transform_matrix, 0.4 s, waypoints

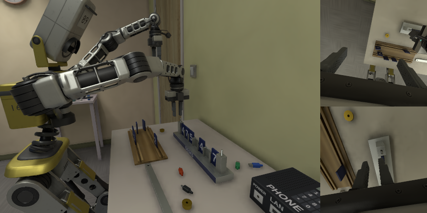R 551 -5 138, 0 1 -100, 100 5 0, 22. L 509 211 411, 0 0 -100, 0 -100 0, 110. Base. Camera 278 -754 392, 23 94 -26, 97 -25 -4
right matrix: -0.049 0.999 0.000 0.551 0.999 0.049 0.006 -0.005 0.006 0.001 -1.000 0.138; gripper: 0.022
left matrix: 1.000 0.000 -0.001 0.509 0.000 -1.000 -0.001 0.211 -0.001 0.001 -1.000 0.411; gripper: 0.110
base: 0.000 0.000 0.000

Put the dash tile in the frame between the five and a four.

right matrix: -0.133 0.991 0.004 0.435 0.991 0.133 0.002 0.114 0.001 0.005 -1.000 0.140; gripper: 0.025
left matrix: 1.000 0.000 0.000 0.509 0.000 -1.000 -0.001 0.211 0.000 0.001 -1.000 0.411
